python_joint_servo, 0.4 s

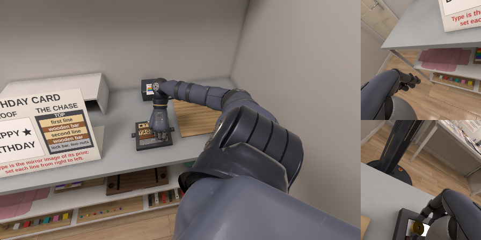R joints 14 60 -21 80 96 -97 -114, 377 -428 35, 0 0 -100, -43 90 1, 11, tips 15 28 124, 15 64 125, 7 44 72, -10 40 64, -21 39 58. L joints 57 46 -70 95 38 -62 54, 611 228 99, 0 0 -100, -100 0 0, 96, tips 15 12 123, 21 -106 124, 4 -106 125, -13 -107 122, -28 -104 102. Torso joints 796. Base. Head -60 48. Camera 89 -68 655, 33 -58 -75, -87 -50 0
right.servo_j([0.252, 1.045, -0.363, 1.399, 1.669, -1.701, -1.996])
right.gripper.move(0.011)
right.move_thumb(0.015, 0.028, 0.124)
right.move_index(0.015, 0.064, 0.125)
right.move_middle(0.007, 0.044, 0.072)
right.move_ring(-0.010, 0.040, 0.064)
right.move_little(-0.021, 0.039, 0.058)
left.servo_j([0.995, 0.806, -1.230, 1.658, 0.669, -1.086, 0.937])
left.gripper.move(0.096)
left.move_thumb(0.015, 0.012, 0.123)
left.move_index(0.021, -0.106, 0.124)
left.move_middle(0.004, -0.106, 0.125)
left.move_ring(-0.013, -0.107, 0.122)
left.move_little(-0.028, -0.104, 0.102)
torso.move(0.796)
base.move(0.000, 0.000, 0.000)
head.move(-1.053, 0.842)

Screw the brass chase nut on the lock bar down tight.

right.servo_j([0.032, 1.107, -0.200, 1.489, 1.767, -1.448, -1.712])
right.gripper.move(0.000)
right.move_thumb(0.015, 0.035, 0.122)
right.move_index(0.016, 0.054, 0.123)
right.move_middle(0.007, 0.044, 0.068)
right.move_ring(-0.010, 0.040, 0.060)
right.move_little(-0.020, 0.040, 0.055)
left.servo_j([0.995, 0.806, -1.230, 1.660, 0.668, -1.088, 0.939])
head.move(-1.051, 0.842)
